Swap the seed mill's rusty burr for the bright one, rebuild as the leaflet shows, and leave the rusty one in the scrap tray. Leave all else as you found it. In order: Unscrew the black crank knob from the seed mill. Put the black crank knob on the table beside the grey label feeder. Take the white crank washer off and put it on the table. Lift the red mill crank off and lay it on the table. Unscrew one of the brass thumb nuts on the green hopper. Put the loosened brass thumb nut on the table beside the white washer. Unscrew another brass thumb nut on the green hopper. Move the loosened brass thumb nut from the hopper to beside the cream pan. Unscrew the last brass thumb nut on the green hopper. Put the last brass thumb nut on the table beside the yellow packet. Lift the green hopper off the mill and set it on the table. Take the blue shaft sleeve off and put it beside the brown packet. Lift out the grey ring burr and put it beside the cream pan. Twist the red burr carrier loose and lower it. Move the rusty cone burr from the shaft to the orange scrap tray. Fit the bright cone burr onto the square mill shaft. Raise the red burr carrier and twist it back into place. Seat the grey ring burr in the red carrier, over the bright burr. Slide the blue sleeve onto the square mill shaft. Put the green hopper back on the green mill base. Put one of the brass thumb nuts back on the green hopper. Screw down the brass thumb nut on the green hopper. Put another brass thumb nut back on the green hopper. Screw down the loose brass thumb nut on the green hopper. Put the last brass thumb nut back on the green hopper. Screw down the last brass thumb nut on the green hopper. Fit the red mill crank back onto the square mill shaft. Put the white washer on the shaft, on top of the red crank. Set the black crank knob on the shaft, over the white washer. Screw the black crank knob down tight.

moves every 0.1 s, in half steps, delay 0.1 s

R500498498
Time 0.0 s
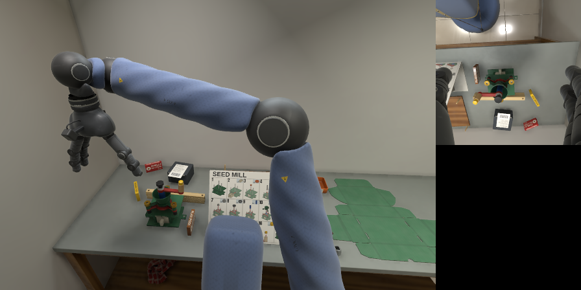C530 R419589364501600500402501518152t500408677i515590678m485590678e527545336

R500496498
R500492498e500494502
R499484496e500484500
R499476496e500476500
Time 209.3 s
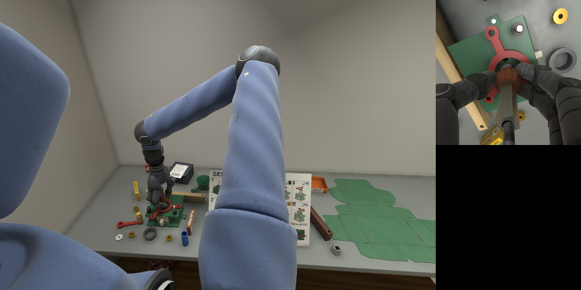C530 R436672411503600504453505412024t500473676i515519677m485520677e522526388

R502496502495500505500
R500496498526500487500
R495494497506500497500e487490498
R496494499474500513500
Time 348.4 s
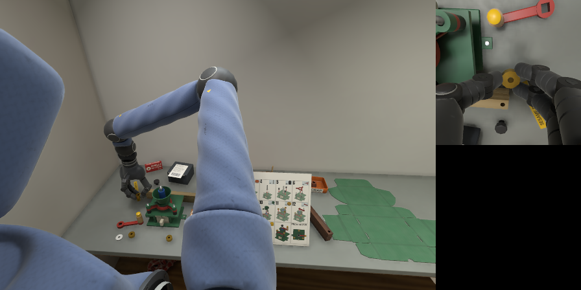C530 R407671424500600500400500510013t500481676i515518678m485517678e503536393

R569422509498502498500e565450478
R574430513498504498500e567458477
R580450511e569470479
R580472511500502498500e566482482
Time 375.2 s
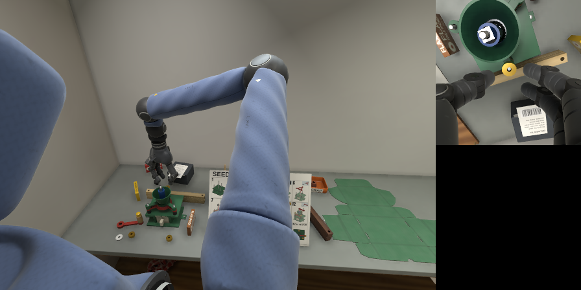C530 R437652427500600499411501547038t500469677i515530678m485530678e532527385

R506442446500466500500
R509462439498466498500
R512482433498466498500e523476481
R509498429498464500500e523484483
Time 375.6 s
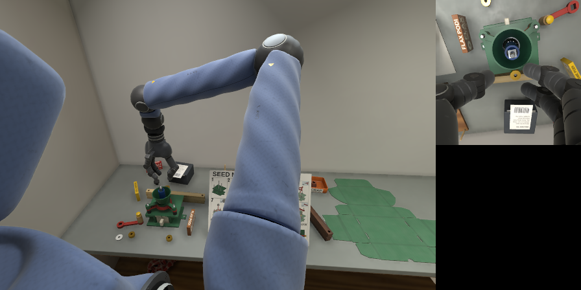C530 R440641414500600500403501523038t500469677i515530678m485530678e537518380

R509510431498464500500
R511528437500466498500
R508544446500466500500
R505556452498466500500
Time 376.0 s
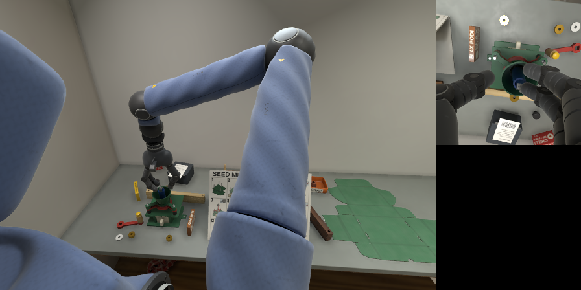C530 R443645400501600500400501495038t500469677i515530678m485530678e541519379

R506564458498466498500e499528516
R505566462500464500500
R503566463500464500500
R504570465500466500500
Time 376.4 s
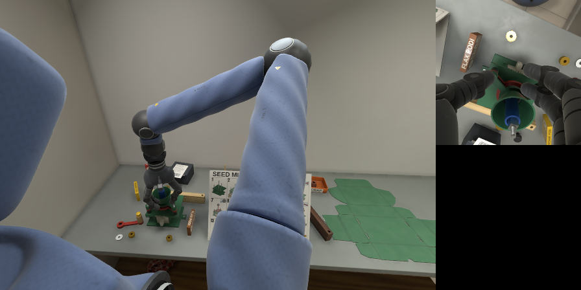C530 R444660391500600499405500468038t500469677i515530678m485530678e540526383

R503570471500466500500e492542522
R503570473500466500500e490542520
R501568475500466500500e492546520
R502560479500470500500e493544518
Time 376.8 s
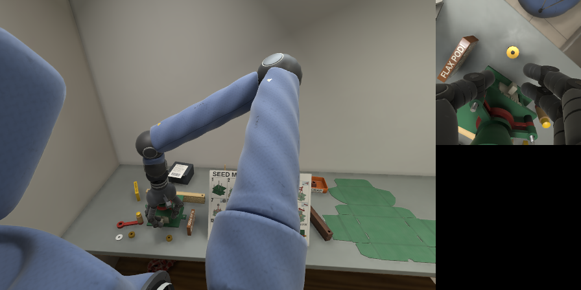C530 R445676384500600499417500444038t500469677i515530678m485530678e537535388

R501548484500478500500
R500532488500484500500
R500522492500488500500
R499510494
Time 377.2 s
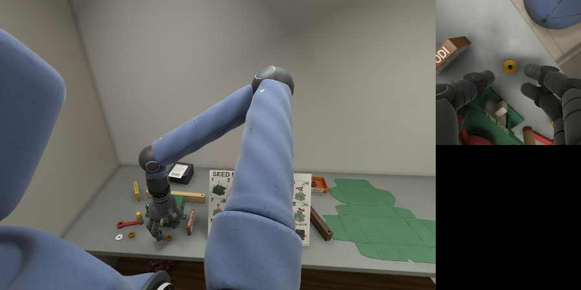C530 R446686381500600499427499431038t500469677i515530678m485530678e536541390

R497502496
hold
hold
R498508498
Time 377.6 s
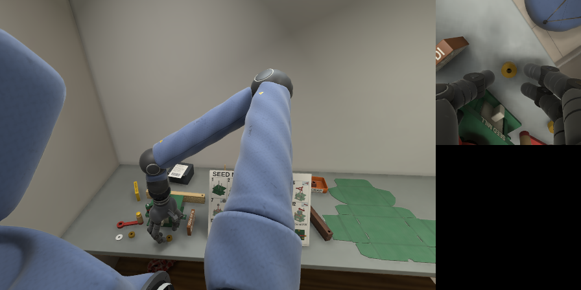C530 R446687381500600499428499430038t500469677i515530678m485530678e536542390

R497520496
R497528496
R498530498
R498524498e491518506
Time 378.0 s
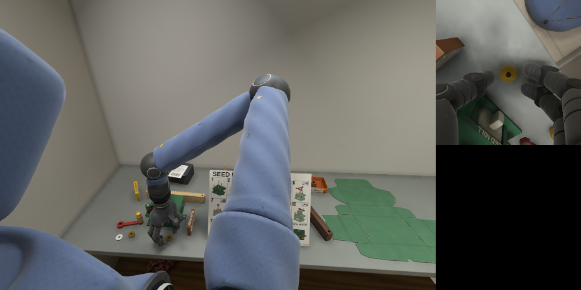C530 R446693381500600499428499431038t500469677i515530678m485530678e535547392

R498516498
hold
hold
R498502498500498500500t500504500i500496500m500496500
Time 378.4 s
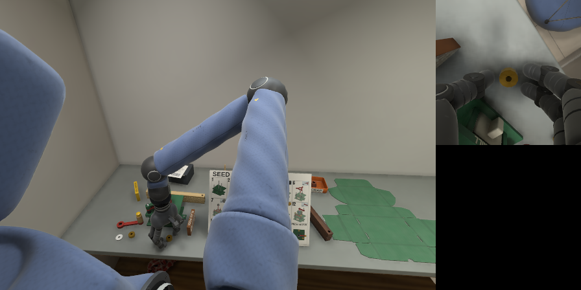C530 R446695381500600499428500430038t500469677i515529678m485529678e534548393

Rt500505500i500495500
Rm500495500
R497502496t500505500i500495500m500495500
R497502496500500500500t500505500i500495500m500496500
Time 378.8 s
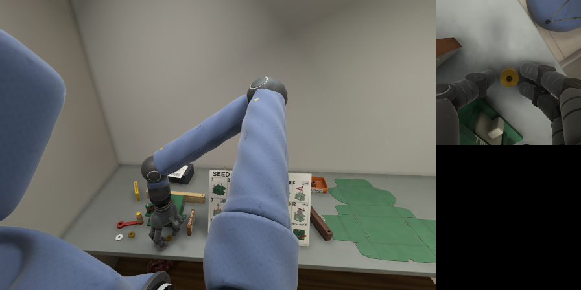C530 R446695381501600499429500430030t500472677i515525678m485525678e533547393

Rt500506500m500495500
Rt500506500i500495500m500495500
Rt500506499i500496500
Rt500506499i500495500m500495500
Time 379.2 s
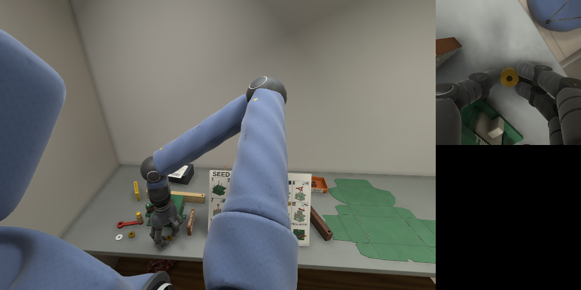C530 R446695381501600500429500430020t500477677i515520678m485519678e533547393

Rt500506499i500495500m500495500
Rt500501500i500501500
Ri500501500m500495500
Rt500503499i500498499m500499499
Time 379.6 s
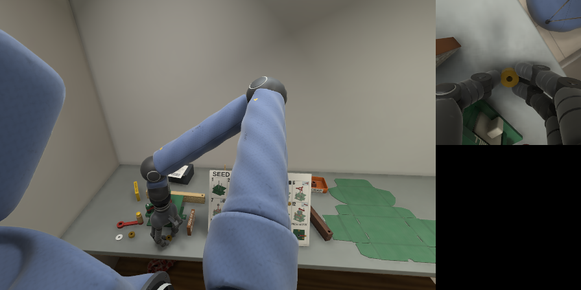C530 R446695381501600499429500430016t500479677i515519678m485516678e533547393

Rt500508497i500493498m500496498
Rt500512496i500490497m500493497
Rt500512496i500490497m500492497
hold
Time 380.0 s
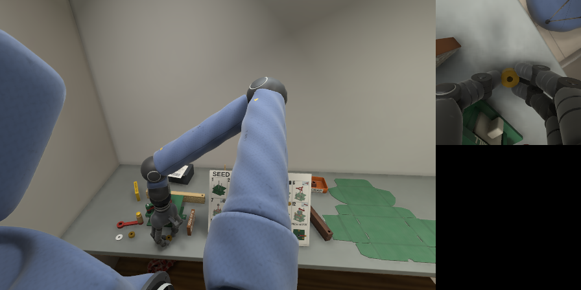C530 R446695381500600499429500430014t500480676i515518678m485515678e533548393

R497498496m500492497
R497492496
R498482498
R500474498
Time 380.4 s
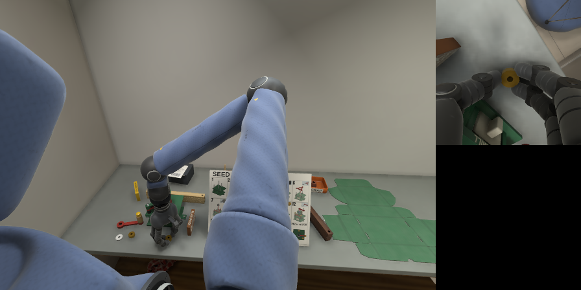C530 R446694381500600499429500430013t500480676i515518678m485515678e534546392

R500474498
R498476498
R498486498
hold
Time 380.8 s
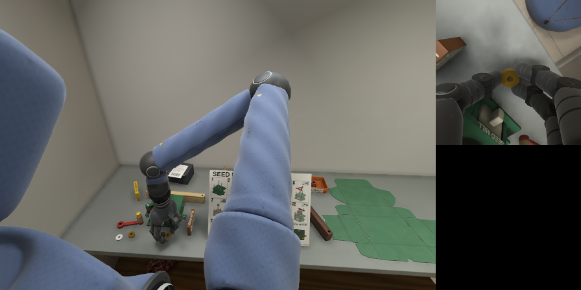C530 R446689381500600499429500430013t500480676i515518678m485515678e535543391

hold
R498486502500498500500
R499472506500496500500
R500454510500492500500
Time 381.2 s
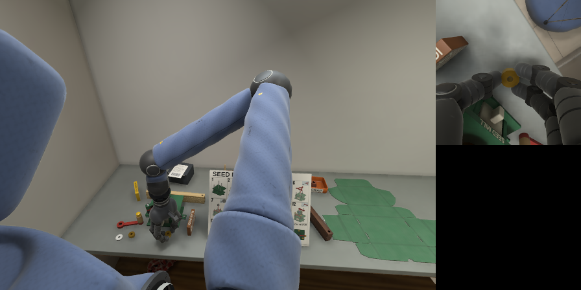C530 R446687382500600499430500429013t500480676i515518678m485515678e536541390

R501438516500490500500e510450478
R502420524500486498500
R502410530500484498500
R503408540500482500500
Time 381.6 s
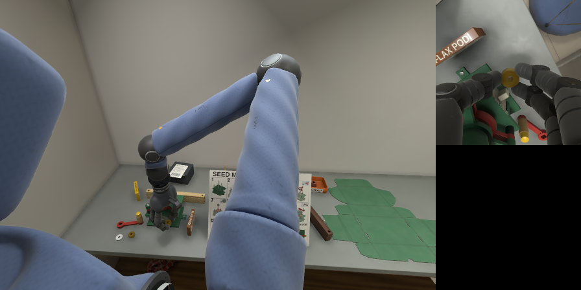C530 R447670387501600499437500422013t500480676i515518678m485515678e539528384

R507414550500482500500e522444465
R508432551500486500500e513456473
R505454550500488500500e507472482
R504484542500490498500e504496497
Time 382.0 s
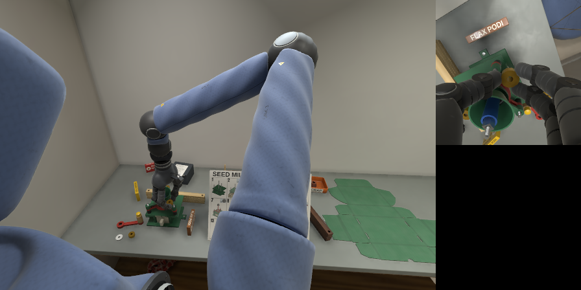C530 R449655398500600499447499415013t500480676i515518678m485515678e542518378

R503508528500494498500e500516508
R501526516500496500500e498522513
R499534506e496522513
R498530500e498522513
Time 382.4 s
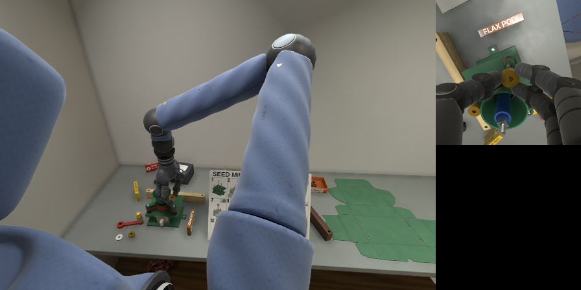C530 R450660403500600498450499413013t500480676i515518678m485515678e541521380

R498518498
R497506496
R497500496
hold
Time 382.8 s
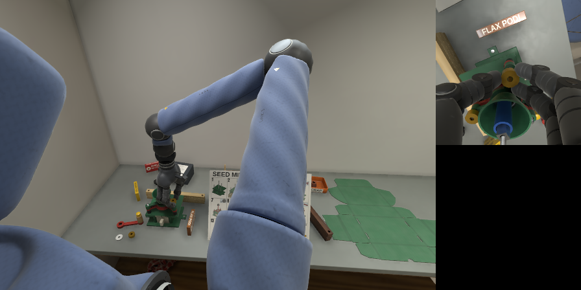C530 R450663403500600499450499413013t500480676i515518678m485515678e541523381

hold
R496504499
R496512499
R498512498
R498508498
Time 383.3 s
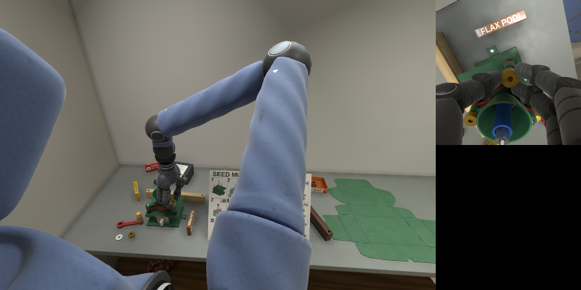C530 R450665403500600499450499413013t500480676i515518678m485515678e541525382

R497506496502500500500
R498506498
R498502498
hold
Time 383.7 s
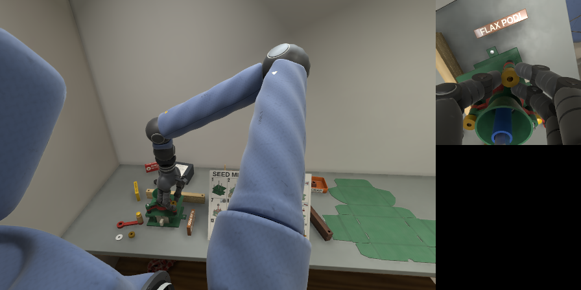C530 R450667403500600499450500413013t500480676i515517678m485515677e541526382

hold
Rt500508497i500493498m500495498
Rt500503499i500498499m500498499
Rt500499500i500501500m500501500
Rt500498500i500502500m500502500
Rt500497500i500503500m500504500
Rt500496500i500504500m500505500
Rt500495500i500506500m500508501
Rt500497500
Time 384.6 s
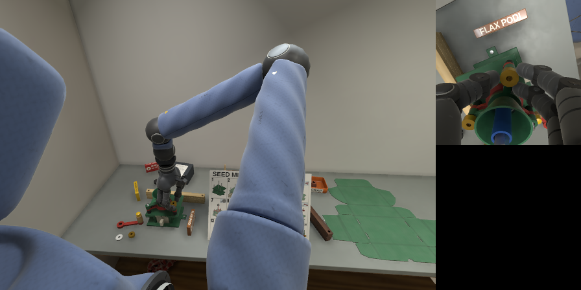C530 R450667403500600499450500413022t500475677i515521678m485519677e541526382

Ri500503500
R498498498
hold
R497502496m500501500
R495506497
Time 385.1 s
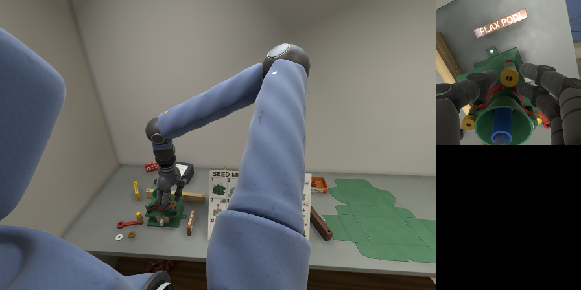C530 R450667403500600499450500413029t500473677i515525678m485524678e541526383

R477506508
R460500514
R461498497
R475498476
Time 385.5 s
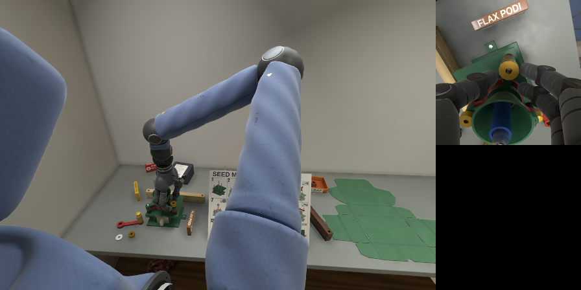C530 R444668404500600499450500413029t500473677i515525678m485525678e535527385

R511498470e513496493
R537496471t500504499
R545496469t500504499
R545500467t500509498
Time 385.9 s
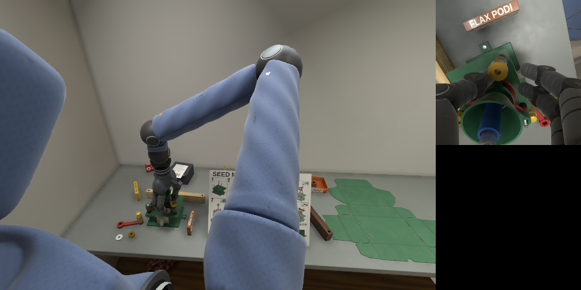C530 R448668400500600500450500413037t500465678i515525678m485525678e541526383

R535498500t500512497
R521498537t500510498e515502495
R496500545t500502500
R472498534t500498501
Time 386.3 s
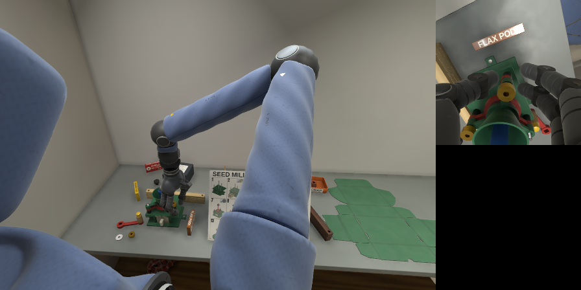C530 R455668402500600499450499413027t500477676i515525678m485529679e544526382

R457498529m500494499
R450498517t500497500m500493498
R451498491i500494499m500497499
R466500462t500499500i500492499m500499500
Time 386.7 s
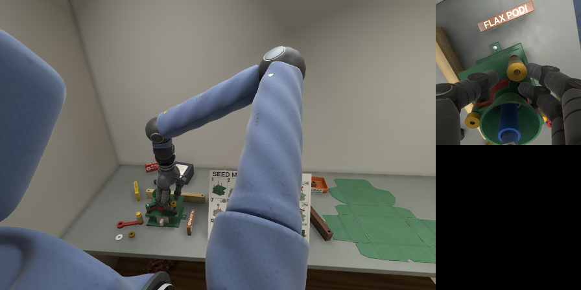C530 R446668406501600499450499413030t500474677i515529679m485525678e536528385

R502498457i500497499e509496496
R534496467i500499500m500501500e536494487
R545496469t500502500i500501500e546496483
R545500467t500508498
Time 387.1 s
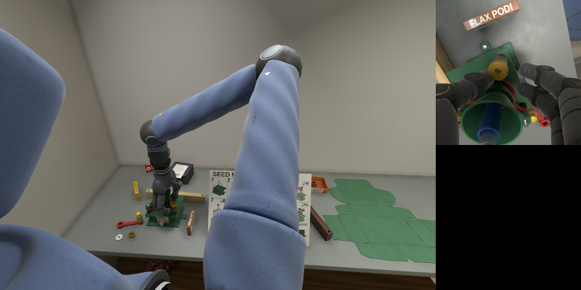C530 R448668400500600500450500413036t500466678i515524678m485525678e541526383

R534498498t500511497
R521498537t500509498
R496500545t500502500
R472500536t500498501
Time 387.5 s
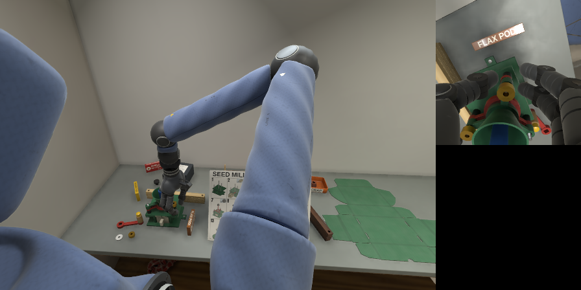C530 R455668402500600499450499413028t500476676i515525678m485529678e545527382

R455498529m500494499e456504516
R448498518m500492499e452502517
R451498489i500494499m500497500e464504513
R468500459i500492498m500499500e483506507
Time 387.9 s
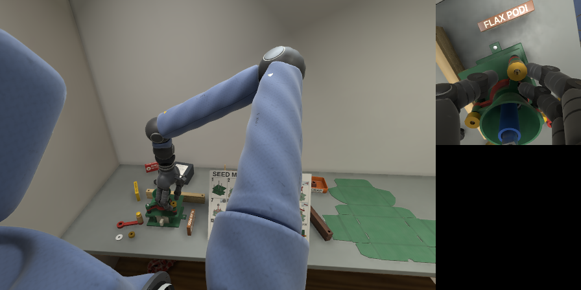C530 R446668406501600499450499413031t500474677i515529679m485526678e535527385

R502498459i500497499e511500496
R535496469i500499500
R545496469m500501500
R544500465t500507498
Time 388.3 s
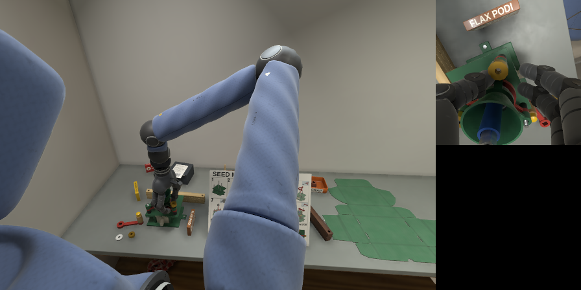C530 R448668400500600500450500413035t500466678i515524678m485524678e541526383

R532498498t500510497
R519498537t500508498e513500495
R496500545t500502500e491504506
R472498536t500499501e474508513
